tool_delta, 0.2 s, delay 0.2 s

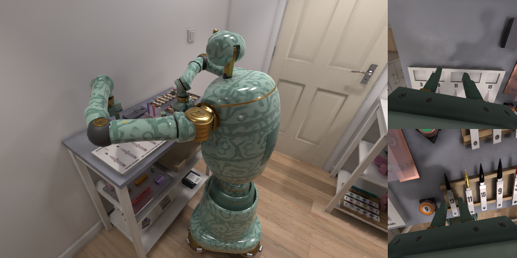R -41 594 902, 1 100 0, 57 0 82, 27. L -374 545 755, 0 100 0, 71 0 70, 50. Base. Camera 625, 2 59 81, 100 -3 0

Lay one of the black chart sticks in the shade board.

R500500505500500500500 L500500500500500500500 B500500500
